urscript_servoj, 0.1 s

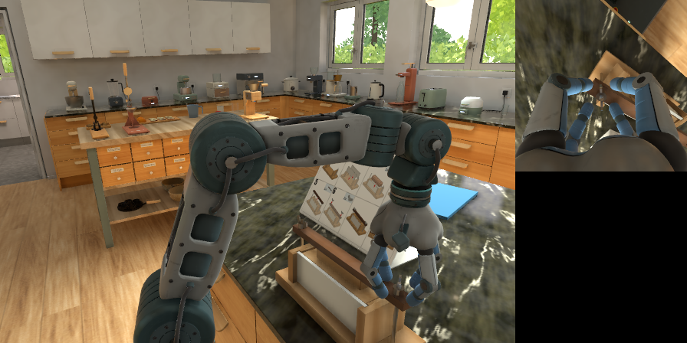R joints 69 38 13 86 1 82 -95, 1 -518 168, 0 0 -100, 97 -23 0, 48, tips 0 -33 157, 34 0 157, 0 35 157, -34 0 157. Torso joints 585. Base. Camera -320 -61 553, 83 -46 -32, -50 -87 -3
servoj([1.2108, 0.6702, 0.2192, 1.4954, 0.0093, 1.4275, -1.6630])
rq_move(178)
set_thumb([0.000, -0.033, 0.157])
set_index([0.034, 0.000, 0.157])
set_middle([0.000, 0.035, 0.157])
set_ring([-0.034, 0.000, 0.157])
set_torso([0.585])
set_base([0.000, 0.000, 0.0000])

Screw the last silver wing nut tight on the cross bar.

servoj([1.2089, 0.6715, 0.2180, 1.4995, 0.0094, 1.4235, -1.6614])
rq_move(209)
set_thumb([0.000, -0.025, 0.157])
set_index([0.023, 0.000, 0.157])
set_middle([0.000, 0.023, 0.157])
set_ring([-0.024, 0.000, 0.157])
set_base([0.000, 0.000, 0.0005])
